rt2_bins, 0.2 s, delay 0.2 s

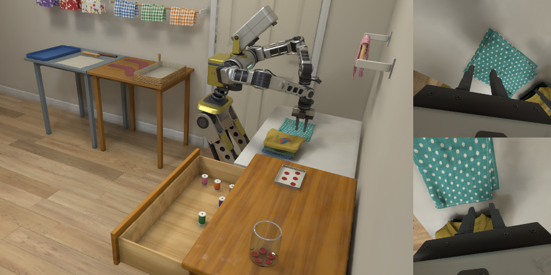R 494 -177 837, 2 2 -100, 100 0 2, 32. L 447 60 892, 6 0 -100, 37 -93 3, 35. Base. Camera 714 -1946 1644, -35 81 -46, 90 42 5

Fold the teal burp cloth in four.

0 129 127 115 126 129 128 181 115 127 126 129 131 106 165 128 128 128
